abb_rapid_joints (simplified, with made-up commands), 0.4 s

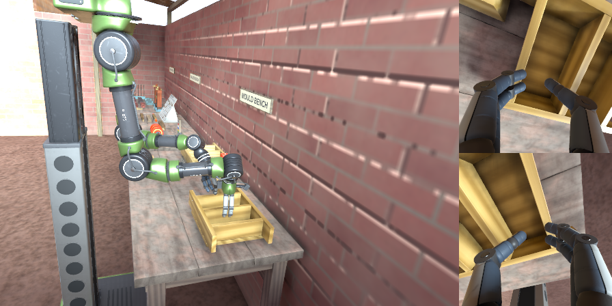R joints 15 2 96 40 -96 94, 480 -253 140, 0 -1 -100, -24 -97 0, 29, tips 0 -24 145, 12 23 146, -12 23 147. L joints -33 0 96 24 -56 126, 477 -54 138, 25 0 -97, 25 -96 7, 29, tips 0 24 145, 12 -23 147, -12 -23 146. Torso joints 749. Base. Camera 89 -1248 745, 34 89 -31, 94 -33 8
T_ROB_R: MoveAbsJ [14.6,1.7,95.9,40.0,-96.1,94.0], v10, fine, tool0;
T_ROB_R: g_MoveTo 29.4;
T_ROB_R: Set_thumb [0.0,-23.6,145.2];
T_ROB_R: Set_index [11.5,23.0,146.4];
T_ROB_R: Set_middle [-11.5,22.7,146.7];
T_ROB_L: MoveAbsJ [-32.6,-0.1,95.6,23.7,-55.6,126.3], v10, fine, tool0;
T_ROB_L: g_MoveTo 29.5;
T_ROB_L: Set_thumb [0.0,23.6,145.1];
T_ROB_L: Set_index [11.5,-22.9,146.6];
T_ROB_L: Set_middle [-11.5,-23.0,146.3];
Set_torso [748.6];
Set_base [0.0,0.0,0.0];

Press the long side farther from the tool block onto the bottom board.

T_ROB_R: MoveAbsJ [18.4,-9.9,106.1,39.9,-97.7,90.5], v200, fine, tool0;
T_ROB_R: g_MoveTo 29.6;
T_ROB_R: Set_thumb [0.0,-23.9,146.1];
T_ROB_R: Set_index [11.5,22.9,146.8];
T_ROB_R: Set_middle [-11.5,22.5,146.8];
T_ROB_L: MoveAbsJ [-39.7,-10.3,104.2,18.8,-51.8,133.9], v300, fine, tool0;
T_ROB_L: g_MoveTo 30.1;
T_ROB_L: Set_thumb [0.0,24.1,145.0];
T_ROB_L: Set_index [11.5,-23.2,146.7];
T_ROB_L: Set_middle [-11.5,-23.3,146.4];
Set_base [-0.1,0.0,0.0];
